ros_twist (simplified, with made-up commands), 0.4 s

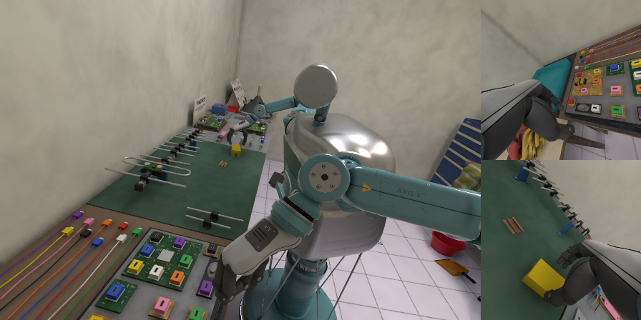R 302 -577 845, 0 -1 -100, 100 -2 0, 60, tips 15 9 124, 24 84 125, 6 85 126. L 385 471 1016, 0 0 -100, -86 -50 0, 21, tips 15 -22 124, 15 -72 125, 7 -43 74. Base. Camera 451 733 1376, -12 -89 -44, -99 7 14

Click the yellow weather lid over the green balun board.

right_twist: {linear: {x: 0.003, y: 0.000, z: -0.049}, angular: {x: 0.00, y: 0.00, z: 0.01}}
right_gripper: {position: 0.060}
right_thumb: {thumb_x: 0.000, thumb_y: 0.000, thumb_z: 0.000}
right_index: {index_x: 0.000, index_y: 0.000, index_z: 0.000}
right_middle: {middle_x: 0.000, middle_y: 0.000, middle_z: 0.000}
left_twist: {linear: {x: 0.000, y: 0.000, z: 0.000}, angular: {x: 0.00, y: 0.00, z: 0.00}}
left_gripper: {position: 0.021}
left_thumb: {thumb_x: 0.000, thumb_y: 0.000, thumb_z: 0.000}
left_index: {index_x: 0.000, index_y: 0.000, index_z: 0.000}
left_middle: {middle_x: 0.000, middle_y: 0.000, middle_z: 0.000}
cmd_vel: {linear: {x: 0.000, y: 0.000}, angular: {z: 0.000}}
